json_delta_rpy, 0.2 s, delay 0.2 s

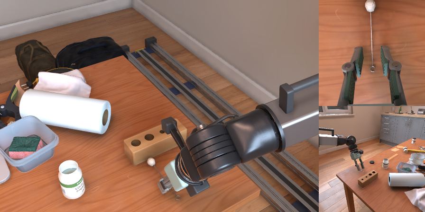R 668 -257 28, 0 -50 -87, -100 0 0, 29. Camera 953 160 655, -40 -66 -64, -85 52 0

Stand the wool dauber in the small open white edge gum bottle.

{"arm": {"position": {"x": 0.3, "y": -1.0, "z": -0.6}, "grip": 0.20}}
